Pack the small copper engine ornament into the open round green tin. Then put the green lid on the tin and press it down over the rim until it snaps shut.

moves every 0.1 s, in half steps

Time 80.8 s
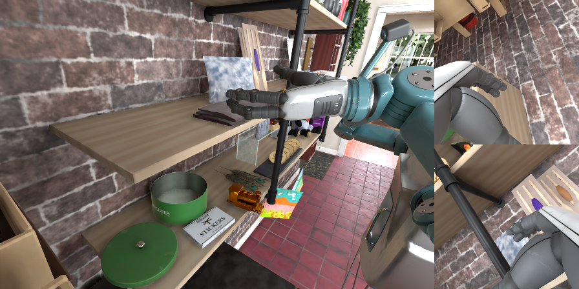C523 R589522436412492453460458581096t515488623i521606624m504606625e658577495 L518511348436486575574465557096t515512623i521394624m504394625e579551270

hold
L505504496508504493500t500494501i500506501m500506500
L511512491519508486500t500489501i500511501m500511500
L512520489527510479500t500487503i500508502m500506500
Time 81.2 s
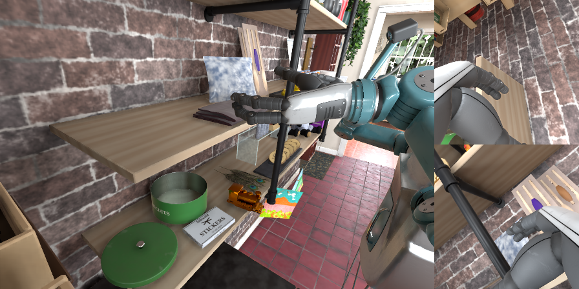C523 R590522436412492453460458581096t515488623i521606624m504606625e658577495 L519512347438483576574455550087t515504624i521403626m504402625e577555270

L512526495527510476500t500498500i500501500m500501500
L510530502527508476500t500499500i500501500m500503500
L508532506526508475500t500488501i500509501m500506500
L507534508526506475500t500500499i500500499m500502500
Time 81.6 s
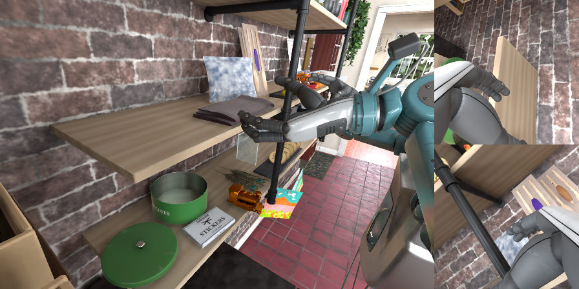C523 R590522436412492453460458581096t515488623i521606624m504606625e658577496 L521518347439479576566434535075t515496626i521408627m504406625e570565273

L504538507526504472500t500494500i500503500m500502500
L502540511526502472500t501484499i500510500m500507500
L501542513525500470500t500504500i500499500m500499500
L499544514525498470500t500509499m500498500
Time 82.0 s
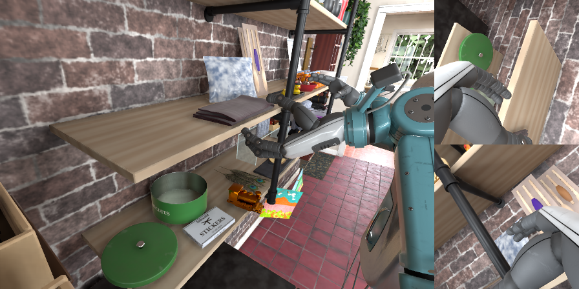C523 R589522436412492453460458581096t515488623i521606624m504606625e658577495 L522526349436477573554418521062t516489625i521413626m504409625e564573278

L498546515523498472500
L497548518523496472500i500497499
L497550518523496472500
L497552518522496470500
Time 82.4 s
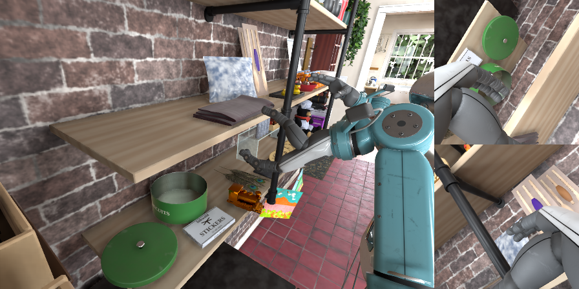C523 R589522436412492453460458581096t515488623i521606624m504606625e658577495 L521536352429478567535407506081t515501624i521406625m504406625e560580283

L497554521523494469500
L498554523523494469500
L498554525522494470500
L500554527522494470500
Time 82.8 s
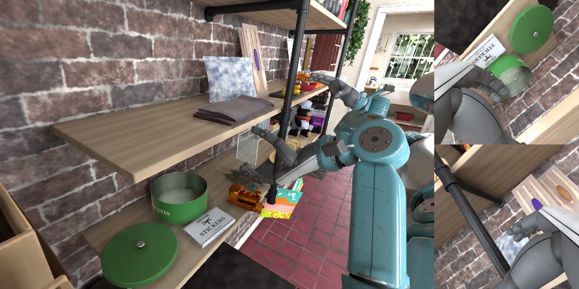C523 R589522436412492453460458581096t515488623i521606624m504606625e658577495 L520549358422483560512401488081t515501624i521405625m504405625e558587288

L501554528522492470500
L502552530522492470500
L502552533522494470500
L503552534521494469500
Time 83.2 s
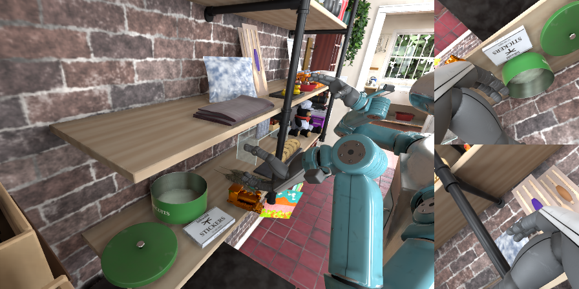C523 R589522436412492453460458581096t515488623i521606624m504606625e658577495 L520561364416491553492405471081t515501624i521405625m504405625e557595292

L506550534521492469500
L508548536522492470500
L509546537522494470500
L509544537521494469500
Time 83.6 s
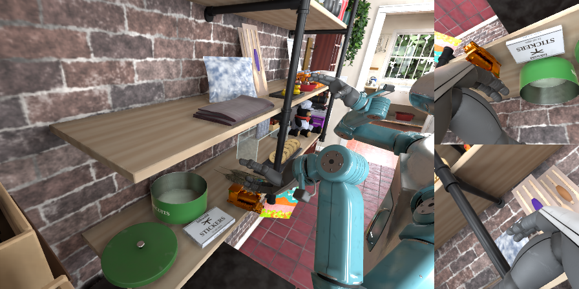C523 R589522436412492453460458581096t515488623i521606624m504606625e658577495 L521571371412502548474415455081t515501624i521405625m504405625e557602298

L509542537519492467500e499534538
L510540539518490469500
L511538540519490470500
L513536539518492469500
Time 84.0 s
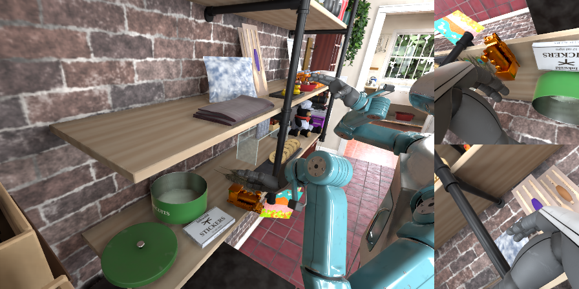C523 R589522436412492453460458581096t515488623i521606624m504606625e658577495 L523579379411514543461428443081t515501624i521405625m504405625e556609306

L514534538516492467500
L516532539516490467500
L516532539516488467500
L516530539515488468500
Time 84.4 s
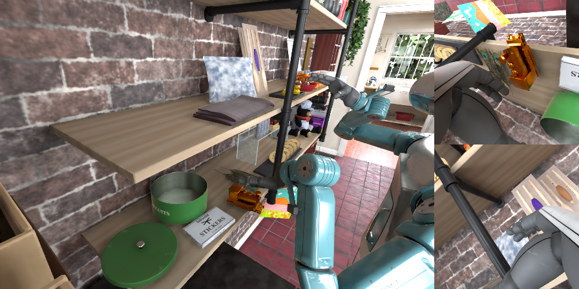C523 R589522436412492453460458581096t515488623i521606624m504606625e658577495 L526588388414532539450449430081t515501624i521405625m504405625e557614314

L517528538515490468500
L517528538514490467500
L517528538512488465500
L517526538511486467500
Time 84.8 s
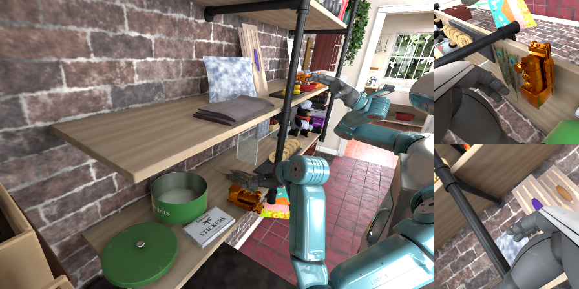C523 R589522436412492453460458581096t515488623i521606624m504606625e658577495 L530594395419546537446467422081t515501624i521405625m504405625e559619322

L520528538511488467500
L520528538511488467500
L520530538509488465500
L520530538509488468500
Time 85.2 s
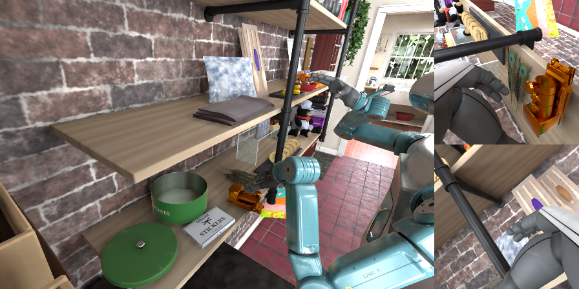C523 R589522436412492453460458581096t515488623i521606624m504606625e658577495 L534601404431564533449489415081t515501624i521405625m504405625e562623331

L519530537511488470500
L514522528509490476500
L506510513
hold
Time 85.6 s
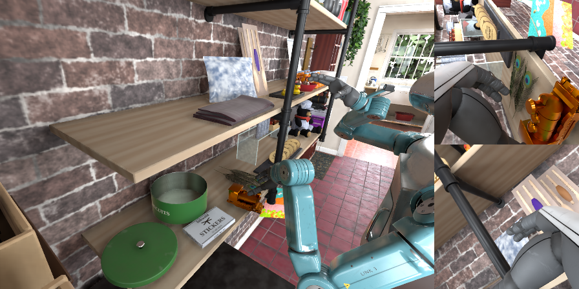C523 R589522436412492453460458581096t515488623i521606624m504606625e658577495 L537605409438571533453500412081t515501624i521405625m504405625e565627335

hold
L497504500t500499500i500501500
L488516505t500494500i500506500m500505500
L478532508
L475540511t500495500i500506500m500505500
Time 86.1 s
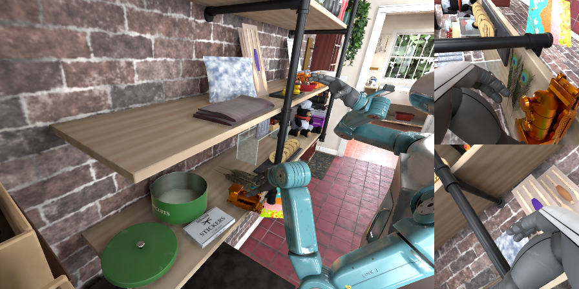C523 R589522436412492453460458581096t515488623i521606624m504606625e658577495 L535609410438571533453500412073t515497624i521410625m504409625e566628334

L477540510t500495500i500506500m500505500
L484536509t500495500i500506500m500505500
L490532506t500495500i500506500m500505500
L493528504501498502500t500495500i500506500m500505500
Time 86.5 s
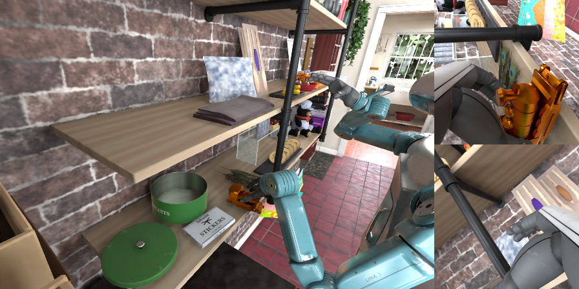C523 R589522436412492453460458581096t515488623i521606624m504606625e658577495 L531617412438571533453500412061t516492624i521417625m504415625e570631332

L494522502t500495500i500505500m500505500
L497512500t500495500i500501500m500505500
Lt500496500i500499500m500505500
Lt500496500m500505500
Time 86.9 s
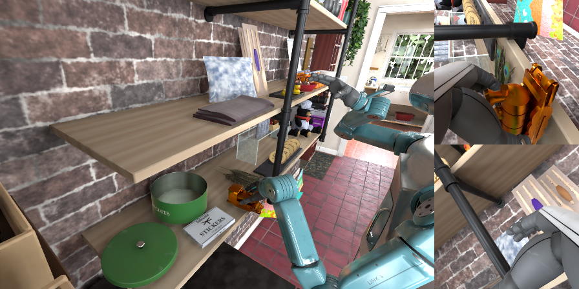C523 R590522436412492453460458581096t515488623i521606624m504606625e658577495 L530620412437570533454500411052t516487624i521420625m504420625e571632331

L500502500t500501500i500501500m500501500
Lt500486498i500510499m500505499
Lt502471494i499520497m500510498
L500500500t504460488i499525494m500514496
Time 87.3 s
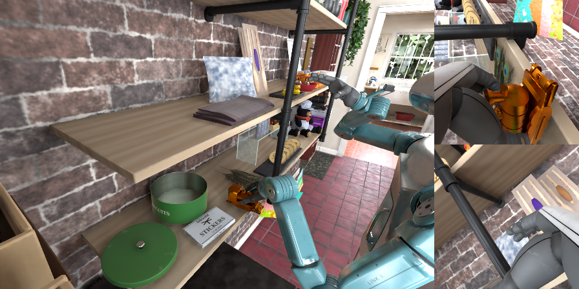C523 R589522436412492453460458581096t515488623i521606624m504606625e658577495 L530620412437570533454500411046t515483624i521422625m504422626e571632331

Lt504462488
Lt504460487i500526494m501516496
L500500500500500500500
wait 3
L500480500501500502500
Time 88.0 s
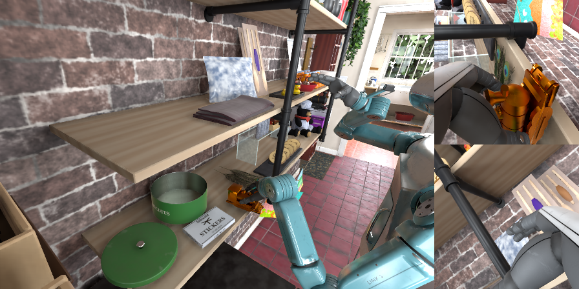C523 R589522435412492453460458581096t515488623i521606624m504606625e658577495 L530620412437570533454500411046t515483624i522423625m505422626e571632332

L500458500505500503500
L497430500517498507500
L497414497522496510500
L493404498527494513500
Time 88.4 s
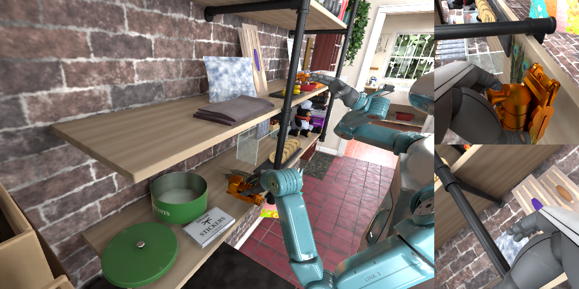C523 R589522436412492453460458581096t515488623i521606624m504606625e658577495 L529608412434565538455506411046t517483625i522423625m505422626e568630334

L482404497530494513500
L456422498526492512500
L428444499518490508500
L408472501510490505500
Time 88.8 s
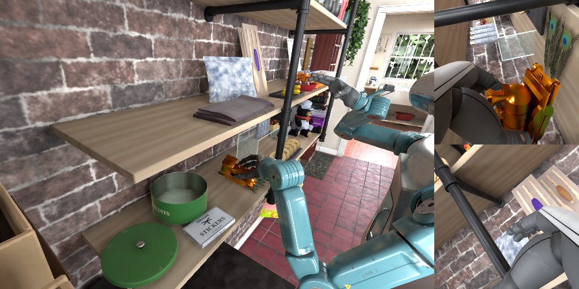C523 R589522436412492453460458581096t515488623i521606624m504606625e658577495 L522592412427552544458518411046t517483625i522423625m505423626e565626336

L399490500503490503500
L398500499500488500500
L398500499500488500500
L397500500501490502500
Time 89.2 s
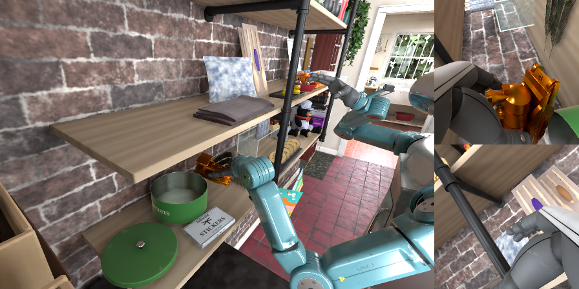C523 R589522436412492453460458581096t515488623i521606624m504606625e658577495 L498591411423551539466519408046t517483625i522423625m505423626e559620338

L399498500501490502500
L405498501500490500500
L412498500498490501500
L428498499498492501500
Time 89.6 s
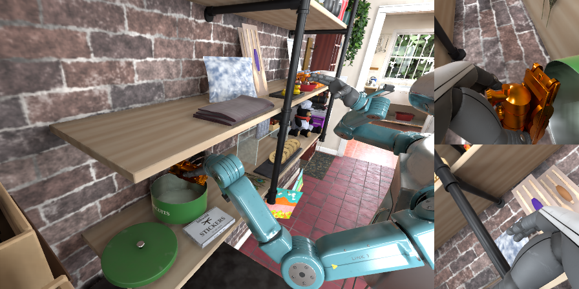C523 R589522436412492453460458581096t515488623i521606624m504606625e658577495 L477591411421551534472519406046t517483625i522423625m505423626e554612342

L445498498498494501500
L470498499501496502500
hold
hold
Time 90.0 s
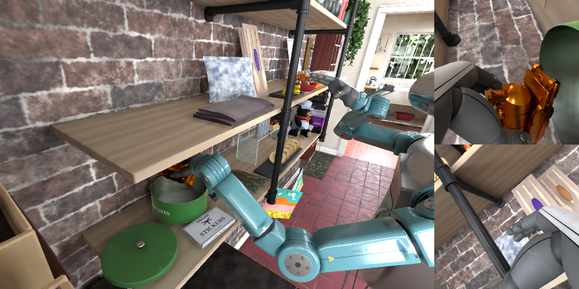C523 R589522436412492453460458581096t515488623i521606624m504606625e658577495 L469591410420550532475520405046t517483625i522423625m505423626e552608344

L503496500
hold
L500512500493500495500
L498538501482500489500
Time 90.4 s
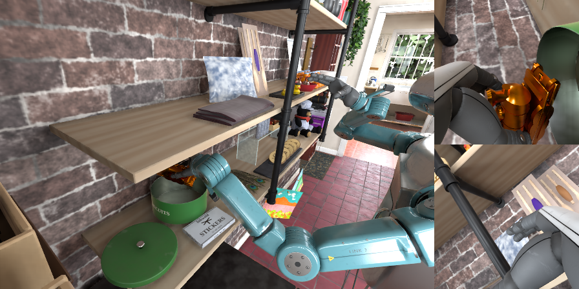C523 R589522436412492453460458581096t515488623i521606624m504606625e658577495 L469594410421553530475517405046t517483625i522423625m505423626e551607344

L498560501474500483500
L498570501472498480500
L498566501474498480500
L498556501481500485500
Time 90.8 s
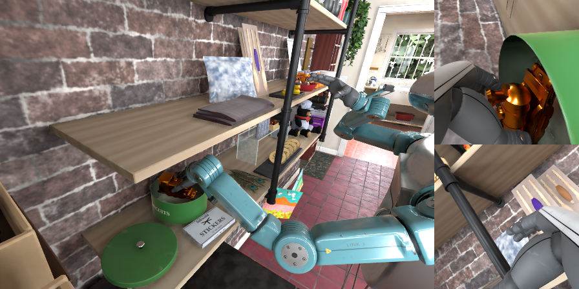C523 R589522436412492453460458581096t515488623i521606624m504606625e658577495 L469609410429569518478502403046t517483625i522423625m505423626e550604346

L500544500489500491500
L501536502e507510508
L503528500e510516505
L503522500t501460486
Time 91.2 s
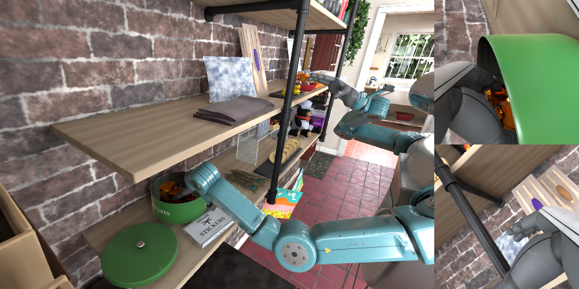C523 R589522436412492453460458581096t515488623i521606624m504606625e658577495 L469617410431571516478500403046t517483625i522423625m505423626e551605347

L502512499
L502504499
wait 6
Lt500479496i499513498m500508498
Lt499500500i500501500m500501500
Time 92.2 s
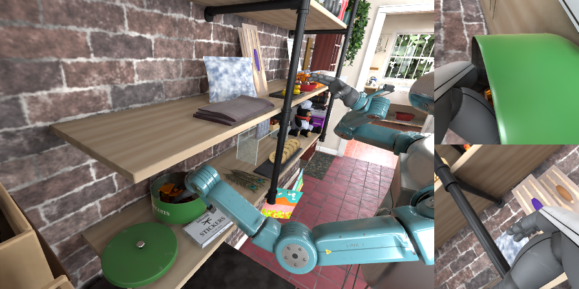C523 R589522436412492453460458581096t515488623i521606624m504606625e658577495 L469618410431571516478500403046t517484625i522422625m505422626e551606347

Lt500501500i500499500m500499500
Lt500501500i500498500m500498500
Lt500501500i500498500m500498500
L500504500t500501500i500497500m500497500
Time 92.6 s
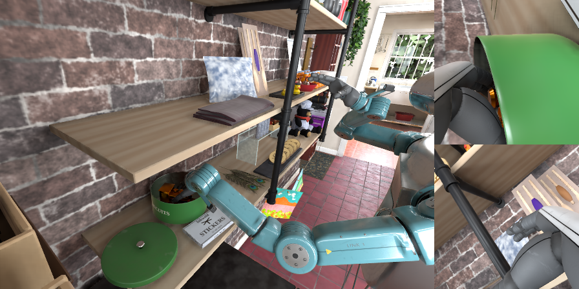C523 R590522435412492453460458581096t515488623i521606624m504606625e658577495 L469618410431571516478500403051t517486625i522420626m505420626e551606347

Lt499508499i500492500m500493500
Li499493500m499494500
Lt499505500i499497500m499497500
Lt499500500m499500499
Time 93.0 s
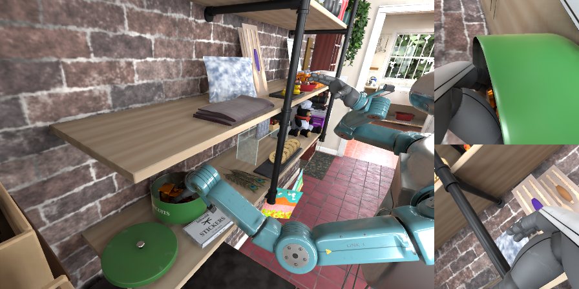C523 R589522436412492453460458581096t515488623i521606624m504606625e658577495 L469618410431571516478500403065t516493624i522413626m504414626e551606347

L504490499498500501500
L509470498500500503500
L514448495501500504500
L519432491502496506500
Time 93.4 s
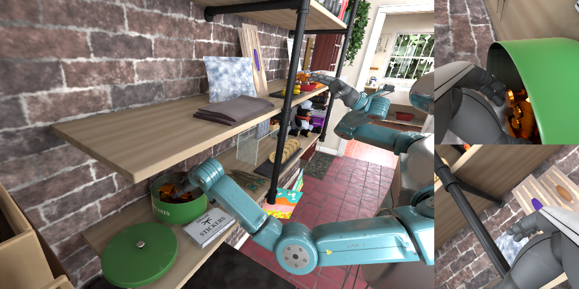C523 R589522436412492453460458581096t515488623i521606624m504606625e658577495 L471610410429569516478500402063t515492624i522414626m504415625e551605346

L521432487502488506500
L522444483502478506500
L520462483503478503500
L511482491501488502500
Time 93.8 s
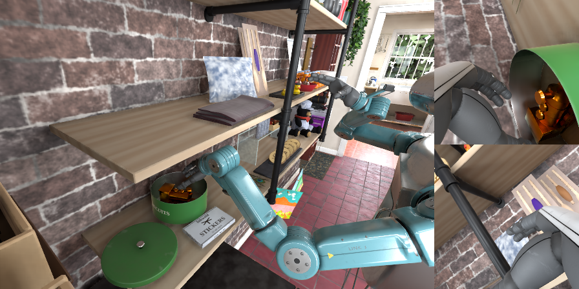C523 R590522436412492453460458581096t515488623i521606624m504606625e658577495 L475599406426566507491501400063t515492624i522414626m504415625e551607344

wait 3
L500500500
hold
hold
L499502498
hold
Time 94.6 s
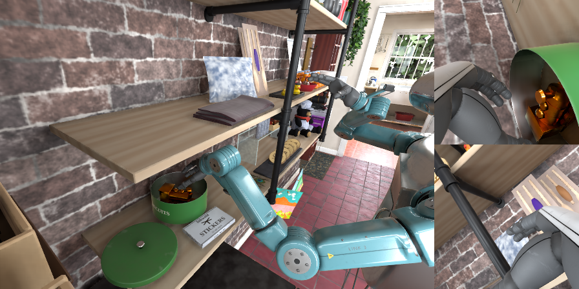C523 R589522436412492453460458581096t515488623i521606624m504606625e658577495 L475600406425566507491501400063t515492624i522414626m504415625e551607344

hold
hold
Lm500501500
Lt500505501i498494501m500511498
Lt500512501i496487500m501533479
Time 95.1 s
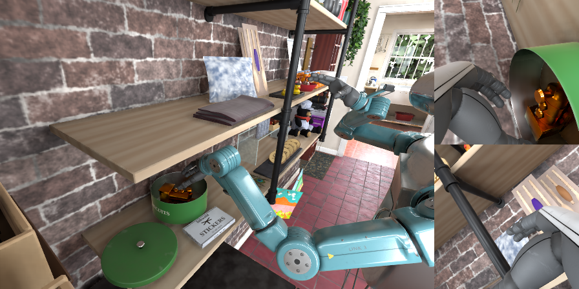C523 R589522436412492453460458581096t515488623i521606624m504606625e658577495 L475600406425566507491501400064t515495625i520410626m504422624e551607344

Lt500517499i495484498m502538461
Lt500515498i496487497m502527456
Lm501510471
hold
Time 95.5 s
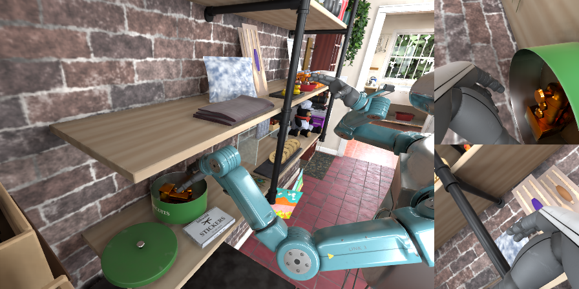C523 R589522436412492453460458581096t515488623i521606624m504606625e658577495 L475600406425566507491501400071t515512623i516395624m506456577e551607344

Lm500500495
Lm500500498
L496500493500498500500t500497501i499510502
L484500466501492502500t500491501i499516502
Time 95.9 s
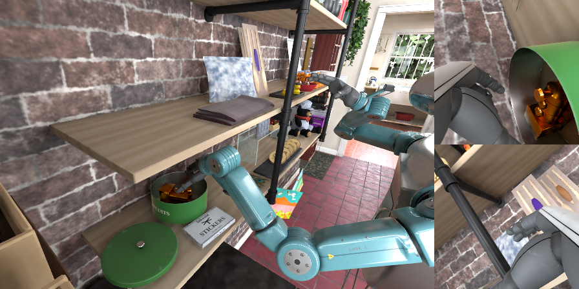C523 R589522436412492453460458581096t515488623i521606624m504606625e658577495 L474600405425566506493501400068t515511623i515400625m506456574e551607344

L469502437501486502500t500489501i500517501
L460502415503482503500t500488500i500512500
L454502405503482503500t500489500i500512500
L454502402503480503500t500488500i500506500
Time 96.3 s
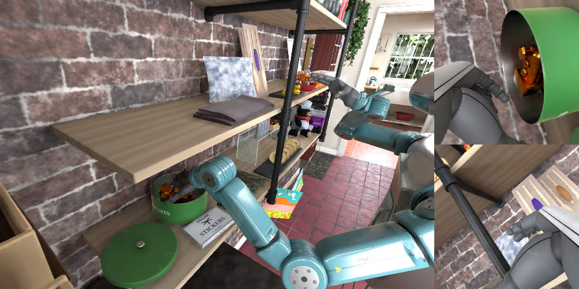C523 R590522436412492453460458581096t515488623i521606624m504606625e658577495 L466600386424565498505503400044t515496624i515418625m506456574e551608335

L454506402503480503500t500487500i500505500
L455516406503478503500t500493500i500506500m500500499e504508465
L459530414501480502500t500501500i500501500m500501500e508514469
L468544433500486503500t500498500i500501500m501500500
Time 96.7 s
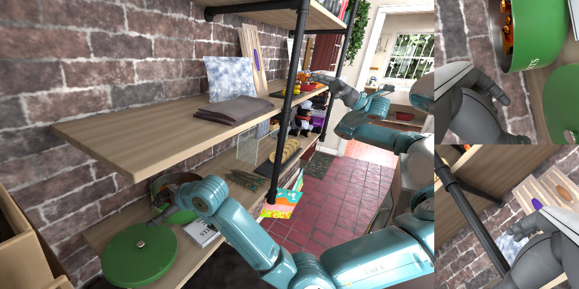C523 R589522436412492453460458581096t515488623i521606624m504606625e658577495 L458604366424563488519504402034t515489624i515422625m506457574e552610327

L475550450500492503500t501490499i501510499m500500499
L484550466t500500499i500499500m500500499
L491540481500498500500t500499500i500498500m499500500
L496522493500498500500m500500501
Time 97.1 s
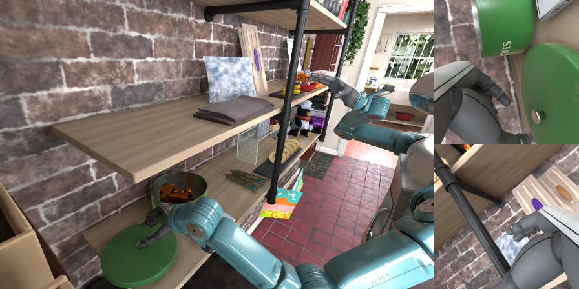C523 R589522435412492453460458581096t515488623i521606624m504606625e658577495 L455614360423563486522505403030t515485624i515423625m506457574e554613323

Li500498500
hold
L500500500
Lt500499500i500501500
L496510498t500495500i500505500
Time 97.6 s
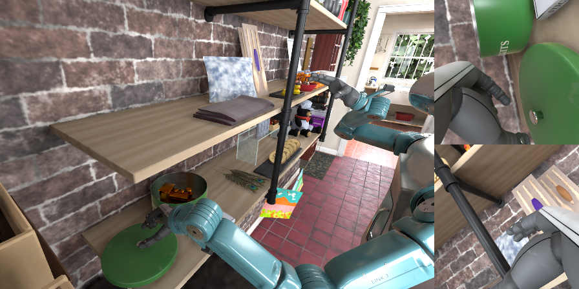C523 R589522436412492453460458581096t515488623i521606624m504606625e658577495 L454614360423563486522505403029t515484624i515422625m506457574e555614323

L489524496
L487532498t500495500i500505500
L490532498t500496500i500505500
L494526500t500496500
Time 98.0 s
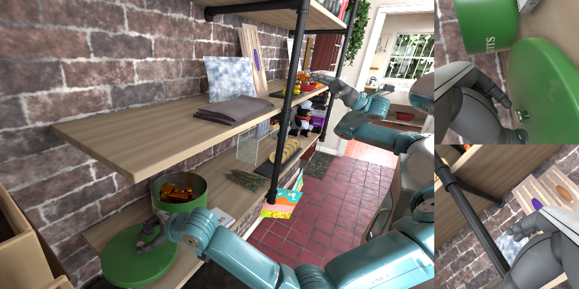C523 R589522436412492453460458581096t515488623i521606624m504606625e658577495 L452621359424563486522505403021t516478624i515429625m506457574e555615323

L496520498t500496500i500505500
L497512500t500496500i500505500
Lt500496500i500505500
L500502500t500496500i500505500
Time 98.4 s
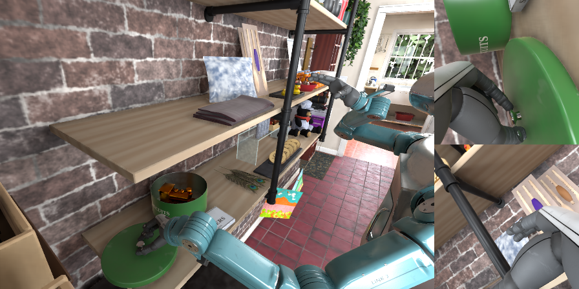C523 R590522435412492453460458581096t515488623i521606624m504606625e658577495 L452622359423563486522505403014t515475624i516434625m506457574e556615323

Lt501495500i500505500
Lt501495500i500505500
Lt501495500i500505500
Lt501495500i500501500
Lt501494500
